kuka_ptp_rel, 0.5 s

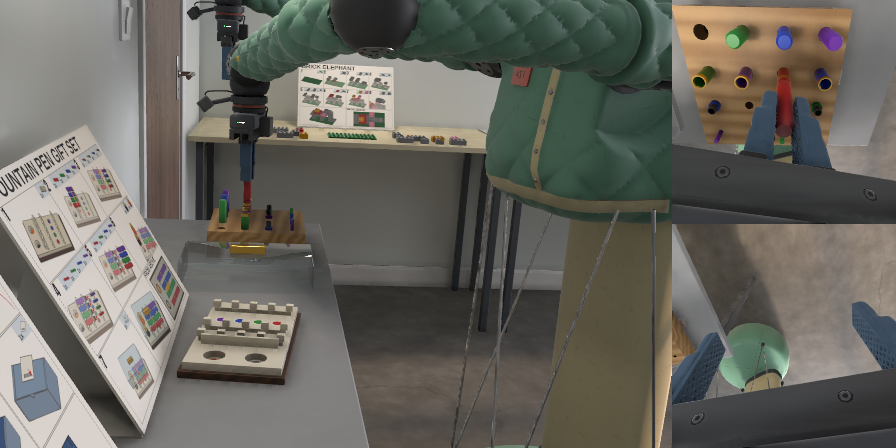R joints 127 93 -114 116 -86 103 -137, 551 -633 305, 0 0 -100, -34 -94 0, 110. L joints 94 3 -102 98 93 -78 62, 621 -265 137, 0 0 -100, -54 -84 0, 14. Torso joints 647. Camera 1089 1123 422, -42 -87 -25, -91 42 5

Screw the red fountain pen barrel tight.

R: PTP_REL {A1 0.05, A2 -0.02, A3 0.05, A4 -0.03, A5 0.05, A6 0.09, A7 -0.01}
L: PTP_REL {A1 -0.42, A2 0.07, A3 0.50, A4 0.02, A5 -0.63, A6 -0.79, A7 -57.14}
L: GRIP(0.0)
SET_torso({t1 -1.0})
